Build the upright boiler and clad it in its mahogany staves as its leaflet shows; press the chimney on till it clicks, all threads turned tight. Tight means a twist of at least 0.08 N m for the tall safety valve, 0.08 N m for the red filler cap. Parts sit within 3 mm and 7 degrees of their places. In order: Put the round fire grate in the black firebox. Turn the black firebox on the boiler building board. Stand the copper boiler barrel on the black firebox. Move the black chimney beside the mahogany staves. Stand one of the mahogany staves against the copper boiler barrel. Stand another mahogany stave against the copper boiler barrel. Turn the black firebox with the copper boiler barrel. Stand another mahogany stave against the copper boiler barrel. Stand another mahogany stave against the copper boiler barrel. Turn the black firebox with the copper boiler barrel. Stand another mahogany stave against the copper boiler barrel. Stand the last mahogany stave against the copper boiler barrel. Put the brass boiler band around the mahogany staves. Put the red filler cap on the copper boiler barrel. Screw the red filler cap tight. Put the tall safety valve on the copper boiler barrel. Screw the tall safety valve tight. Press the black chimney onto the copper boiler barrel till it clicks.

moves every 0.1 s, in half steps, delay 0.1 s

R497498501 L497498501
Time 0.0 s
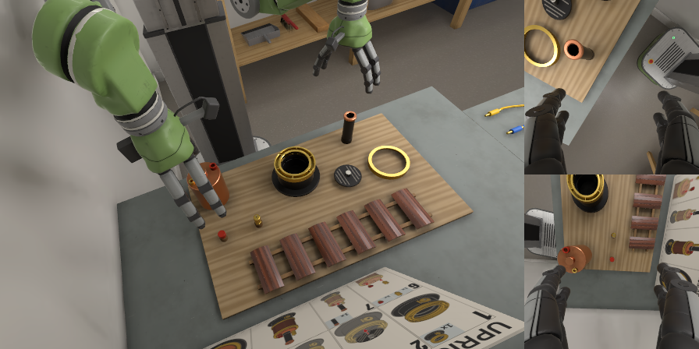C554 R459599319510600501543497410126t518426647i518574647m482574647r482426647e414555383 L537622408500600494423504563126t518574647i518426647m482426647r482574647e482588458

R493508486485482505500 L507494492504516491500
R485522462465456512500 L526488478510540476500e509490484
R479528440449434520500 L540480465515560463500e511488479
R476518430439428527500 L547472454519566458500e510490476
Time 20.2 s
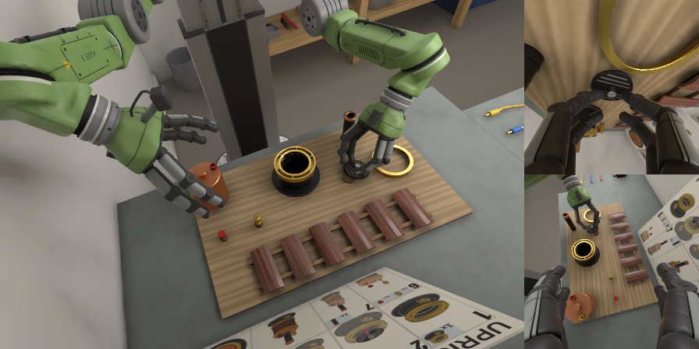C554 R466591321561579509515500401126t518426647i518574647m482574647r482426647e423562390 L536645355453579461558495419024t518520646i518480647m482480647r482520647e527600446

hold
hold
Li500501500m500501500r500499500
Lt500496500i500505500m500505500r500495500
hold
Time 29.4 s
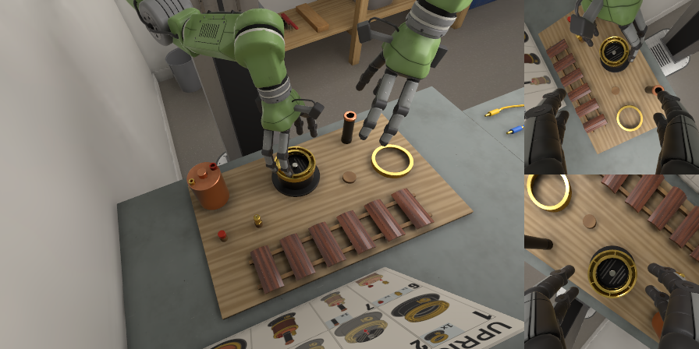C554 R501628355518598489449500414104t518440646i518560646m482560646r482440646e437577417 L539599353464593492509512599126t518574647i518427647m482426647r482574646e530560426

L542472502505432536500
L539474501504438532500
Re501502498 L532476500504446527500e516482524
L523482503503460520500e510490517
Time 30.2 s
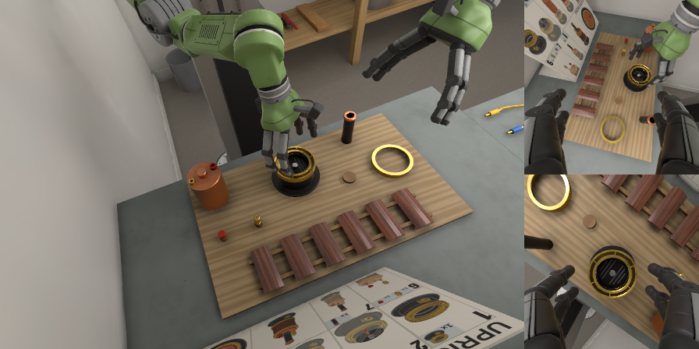C554 R501628355518598489449500414104t518440646i518560646m482560646r482440646e437577417 L551591352448578467447500584126t518574647i518426647m482426647r482574646e538556434

hold
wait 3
R496498500 L495498502
hold
hold
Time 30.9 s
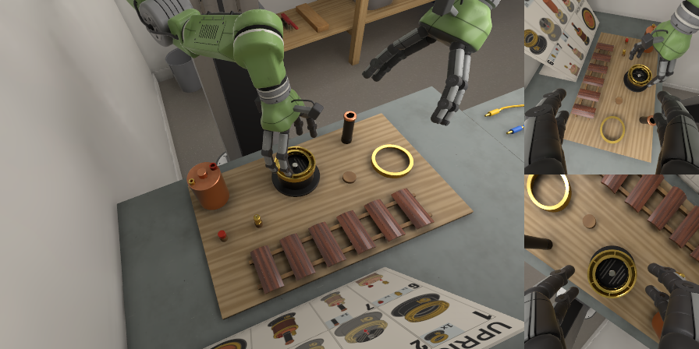C554 R501628355518598489449500414104t518440646i518560646m482560646r482440646e437577417 L550591352448578467446500584126t518574647i518426647m482426647r482574646e538556434

hold
R497512503
R497528503
R496544500
R496550500
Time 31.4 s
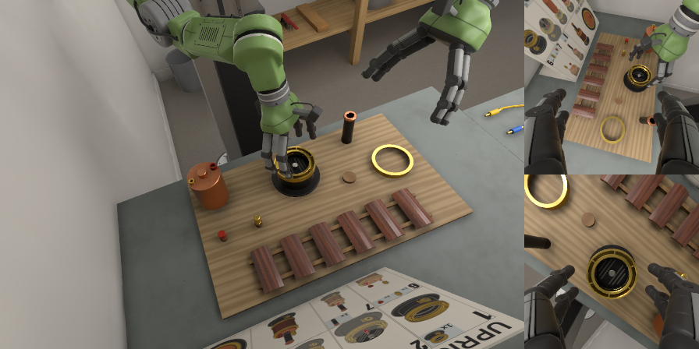C554 R501630355518598489449500414104t518440646i518560646m482560646r482440646e437578417 L550591352448578467446500584126t518574647i518426647m482426647r482574646e538556434

R496540500
R497524501
hold
hold
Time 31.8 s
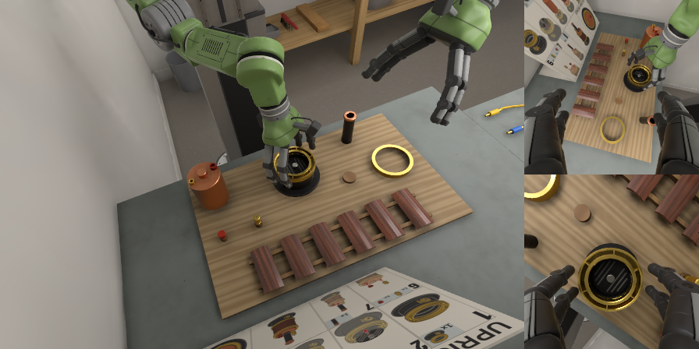C554 R501638355518598489449500414104t518440646i518560646m482560646r482440646e436581418 L550591352448578467446500584126t518574647i518426647m482426647r482574646e538556434

hold
Rt500506500i500494500m500494500r500506500
hold
R497500501i500494500m500494500r500506500
Rt500502500i500494500m500494500r500506500
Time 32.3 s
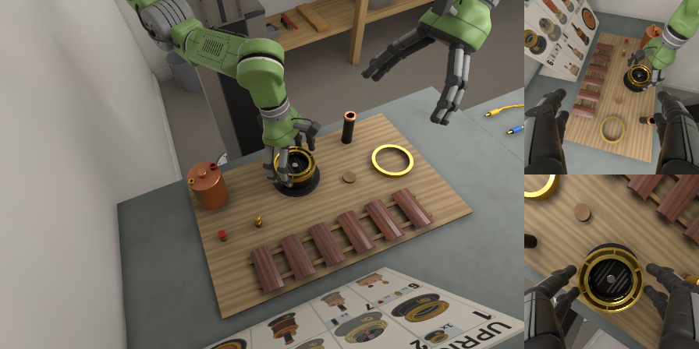C554 R501639355518598489449500414094t518445646i518555646m482555646r482445646e436581418 L550591352448578467446500584126t518574647i518426647m482426647r482574646e538556434

Ri500494500m500494500r500506500
Rt500502500i500494500m500494500r500501500
Rt500503500i500499500m500494500
Rt500504500m500499500
Rt500506501i500489501m500490501r500512501
Rt500519500i500470497m500471497r500532498
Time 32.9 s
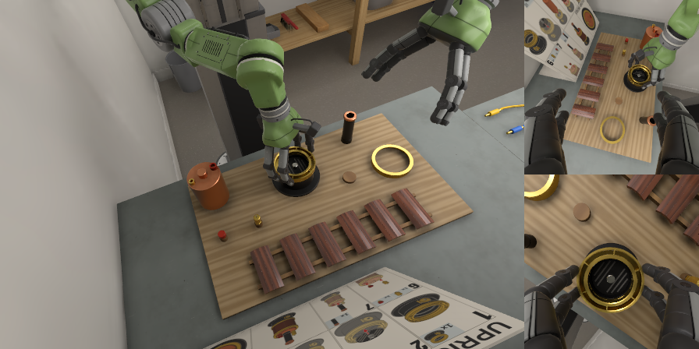C554 R500639355518598489449500414087t518447647i518550646m482549646r482448646e436581418 L550591352448578467446500584126t518574647i518426647m482426647r482574646e538556434

Rt500532496i500454490m500454490r500548491
Rt500535495i500450487m500451487r500551488
hold
hold
Rt499533495
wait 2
R499498502500494500500
R499498502500486500500
R497498501500470500500
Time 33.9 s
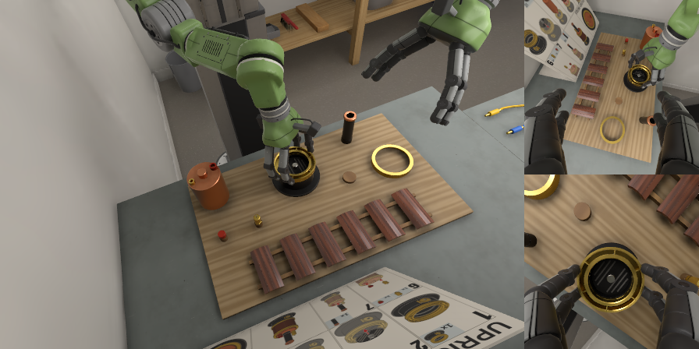C554 R500639355518598490452500413084t519449647i518549646m482548646r482449646e436581417 L550591352448578467446500584126t518574647i518426647m482426647r482574646e538556434

R498498499498454499500
R498498499498440499500
R498498499501434498500
R498498499500430500500
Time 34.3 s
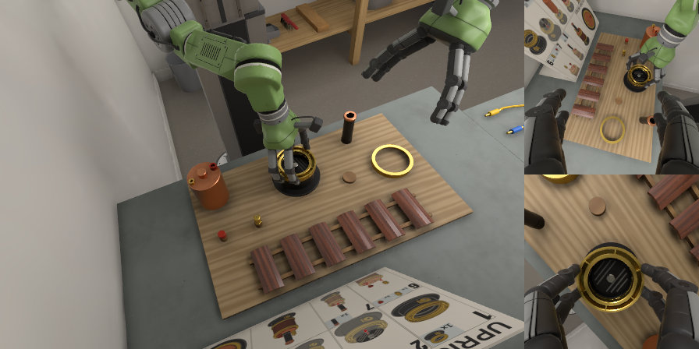C554 R500639355520598495476500403084t520449646i518549646m482547646r482449646e437581416 L550591352448578467446500584126t518574647i518426647m482426647r482574646e538556434

R496498499500428500500
R498498499500428500500e515502474
R498498499501428498500
R500498500501428498500
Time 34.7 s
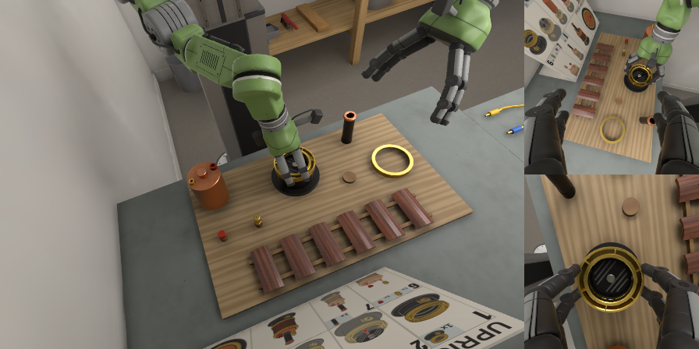C554 R500639355519598506529500404084t520449646i518549646m482547646r482449646e440581410 L550592352448578467446500584126t518574647i518426647m482426647r482574646e538557434

R500498500500428500500
R500498500500434500500
R500498500500444500500i501451488m501453488r501549489
R500498500501460498500i501451488m501453488r501549489
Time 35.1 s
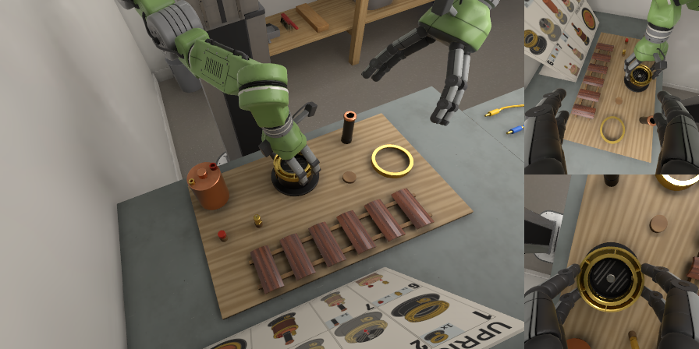C554 R500639355515598514569500427084t520449646i518549646m482547646r482449646e443580406 L550591352448578467446500584126t518574647i518426647m482426647r482574646e538557434

R499498502501472498500i501451487m501453488r501549488
R499498502500484500500i501451487m501453488r501549488
Ri501451487m501453488r501549489
Ri502451487m502453488r502549489
